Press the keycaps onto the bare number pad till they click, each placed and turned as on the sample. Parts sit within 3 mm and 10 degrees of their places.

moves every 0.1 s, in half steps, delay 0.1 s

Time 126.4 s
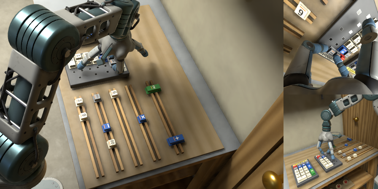C555 R496703422493598519467480592027t500477656i608500651m500523656r392500650e466611352

R509502475491500496500i512500491r488500491
R505514485t500499501r490500492
R502520496t500499500i507500494r493500494
R501524498497500501500i505500496
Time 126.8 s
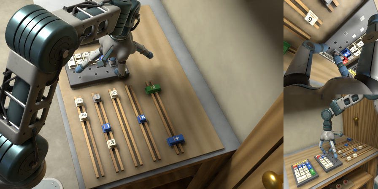C555 R498703418495599515467484593029t500476657i619500643m500524657r381500642e466611352

R502526496m500501501
R502524496
R502512495m500503503
R502492495
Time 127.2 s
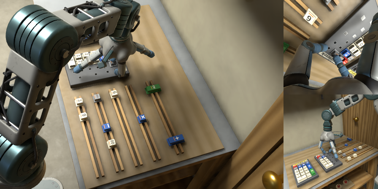C555 R498704418495599516466483593028t500476657i623500639m500523655r377500639e466611352

R506480487m500502503
R511478474495500498500
R525486448493500497500m500499500
R539494423493500497500m500499499r499500499
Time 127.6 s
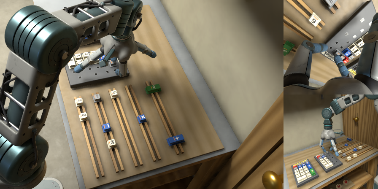C555 R499701415495599513467486593031t500476657i624500639m500526658r377500639e466610350

R546496407490500498500
R547498400490500498500i500500499
R547500400491500496500
R548500401489500495500
